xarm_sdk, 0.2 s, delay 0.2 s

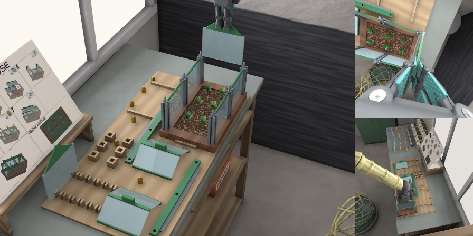R 505 -624 311, 0 -1 -100, -44 -90 1, 3. Camera 701 896 1188, -2 -76 -65, -100 3 -1
arm.set_servo_cartesian([505.2, -624.1, 311.0, 179.6, 0.0, -26.4])
arm.set_gripper_position(26)

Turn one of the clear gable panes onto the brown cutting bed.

arm.set_servo_cartesian([505.4, -624.4, 303.1, 179.6, 0.0, -26.4])
arm.set_gripper_position(0)
